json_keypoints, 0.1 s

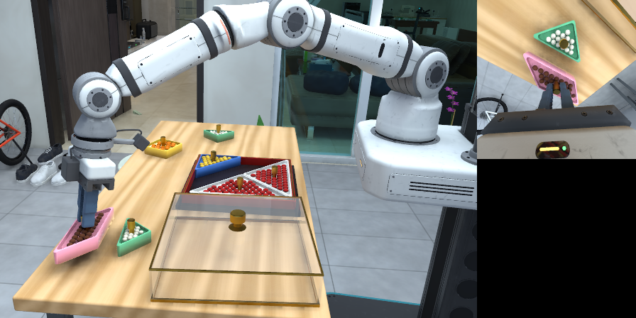R 686 459 69, 12 12 -98, -72 69 0, 14. Camera 313 1089 460, 14 -92 -36, -99 -17 3
{"arm": {"points": [671.6, 443.6, 187.4, 698.4, 446.9, 69.3, 673.9, 470.4, 69.2]}}

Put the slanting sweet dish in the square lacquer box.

{"arm": {"points": [658.0, 416.1, 226.4, 679.8, 424.0, 108.2, 665.5, 438.0, 108.2]}}
